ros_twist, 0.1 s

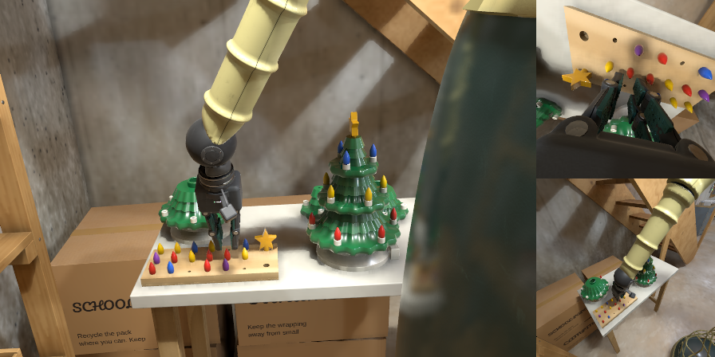R 771 29 67, 29 -13 -95, 42 91 0, 20. Base. Camera -21 276 504, 85 -37 -36, -42 -91 -6

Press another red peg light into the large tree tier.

twist: {linear: {x: -0.001, y: 0.002, z: -0.066}, angular: {x: 0.00, y: 0.00, z: 0.00}}
gripper: {position: 0.020}
cmd_vel: {linear: {x: 0.000, y: 0.000}, angular: {z: 0.00}}
